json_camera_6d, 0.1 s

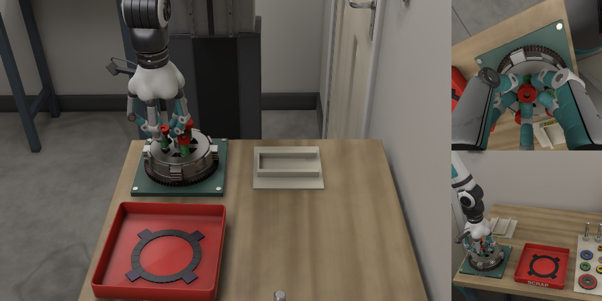R -126 -44 1096, 5 80 60, 98 -14 11, 30, tips 0 -23 146, 22 -7 146, 13 19 146, -13 19 146, -22 -7 147. Base. Camera 1562, -5 -80 -59
{"arm": {"position": [-0.126, -0.044, 1.096], "rotation": [-0.175, -0.580, 0.796, 0.983, -0.141, 0.113], "gripper": 0.030, "thumb": [0.000, -0.023, 0.146], "index": [0.022, -0.007, 0.146], "middle": [0.013, 0.019, 0.146], "ring": [-0.013, 0.019, 0.146], "little": [-0.022, -0.007, 0.147]}, "base": [0.000, 0.000, 0.000]}

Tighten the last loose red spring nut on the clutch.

{"arm": {"position": [-0.126, -0.044, 1.096], "rotation": [-0.588, -0.461, 0.665, 0.808, -0.381, 0.450], "gripper": 0.030, "thumb": [0.000, -0.023, 0.146], "index": [0.022, -0.007, 0.147], "middle": [0.013, 0.019, 0.146], "ring": [-0.014, 0.019, 0.147], "little": [-0.022, -0.007, 0.147]}, "base": [0.000, 0.000, 0.000]}
